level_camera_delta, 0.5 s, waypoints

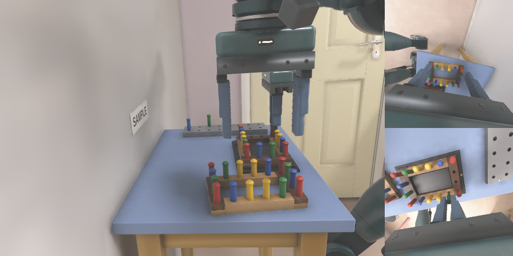R 186 186 644, 0 100 0, 7 0 100, 11. L 84 110 351, 0 100 -1, -100 0 7, 80. Base. Camera 1001, -2 29 96, 100 7 0

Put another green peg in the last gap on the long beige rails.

R500518502500501500489 L500500500500500500500
